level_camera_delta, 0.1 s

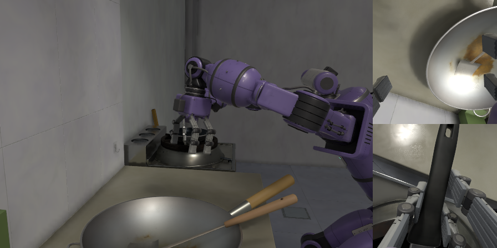R 17 399 1587, -3 83 -55, -100 -4 -1, 28. L 1 277 985, -15 98 -10, 56 0 -83, 128. Camera 532, 0 20 98, 100 -1 0

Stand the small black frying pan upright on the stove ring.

R500506500502500501472 L500500500
